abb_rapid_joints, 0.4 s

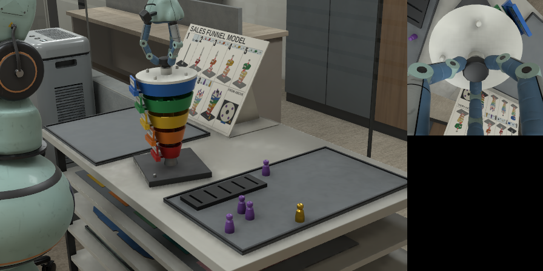R joints -7 -1 117 -1 55 -86, 365 42 1072, 1 0 -100, -7 100 0, 28, tips 0 -21 146, 20 11 146, -18 12 146. Torso joints 275. Base. Camera -327 -1188 1389, 51 79 -34, 83 -55 -3
MoveAbsJ [-6.8,-0.8,117.2,-1.4,55.3,-86.2], vmax, fine, tool0;
g_MoveTo 28.0;
Set_thumb [0.0,-21.3,145.9];
Set_index [20.1,10.8,146.0];
Set_middle [-18.4,11.7,146.3];
Set_torso [275.0];
Set_base [0.0,0.0,0.0];

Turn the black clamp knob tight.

MoveAbsJ [-7.0,-0.6,117.0,-1.8,55.8,-31.4], vmax, fine, tool0;
g_MoveTo 13.1;
Set_thumb [0.0,6.3,130.2];
Set_index [-14.6,-7.3,121.2];
Set_middle [15.5,-9.4,120.5];
Set_base [0.0,0.1,0.0];
